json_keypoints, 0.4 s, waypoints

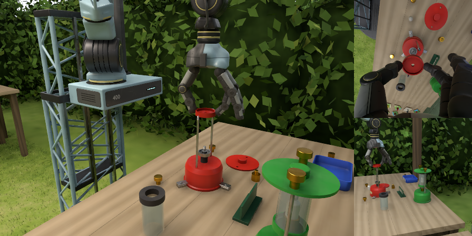R 562 -74 239, 0 0 -100, 96 28 0, 52, tips 0 -39 176, 30 95 176, 0 37 178, -30 96 175. Camera 876 -686 426, -53 79 -31, 83 56 0
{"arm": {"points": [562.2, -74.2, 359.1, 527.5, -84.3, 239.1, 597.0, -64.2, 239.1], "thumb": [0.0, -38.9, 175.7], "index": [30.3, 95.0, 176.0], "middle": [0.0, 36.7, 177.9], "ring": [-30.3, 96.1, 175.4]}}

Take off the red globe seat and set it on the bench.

{"arm": {"points": [547.5, -132.1, 397.5, 518.9, -135.6, 277.5, 575.6, -126.4, 277.5], "thumb": [0.0, -28.6, 173.8], "index": [30.3, 94.6, 176.1], "middle": [0.0, 21.5, 174.8], "ring": [-30.3, 94.1, 175.8]}}
